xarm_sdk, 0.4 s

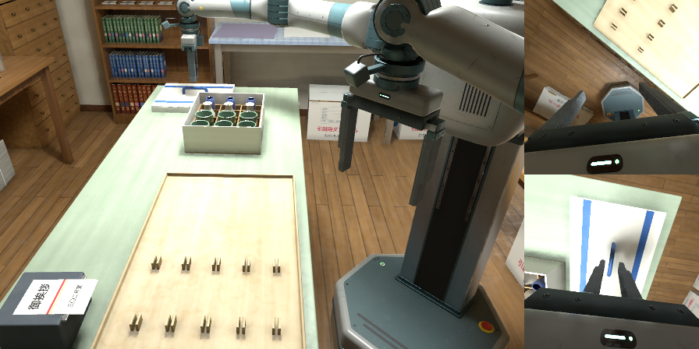R 217 -957 94, 0 0 -100, -70 -71 0, 32. L 550 67 257, 0 0 -100, 0 -100 0, 128. Base. Camera 1094 366 632, -58 -62 -53, -73 68 0
right.set_servo_cartesian([217.2, -956.9, 94.4, 180.0, -0.3, -44.8])
right.set_gripper_position(209)
left.set_servo_cartesian([549.7, 66.6, 256.9, -179.9, 0.1, 0.0])
left.set_gripper_position(850)
base.move(0.0, 0.0, 0.0)

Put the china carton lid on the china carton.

right.set_servo_cartesian([217.1, -956.1, 60.3, 180.0, -0.3, -44.8])
left.set_servo_cartesian([549.8, 66.6, 256.8, -179.9, 0.1, 0.0])
base.move(0.1, 0.1, 0.0)
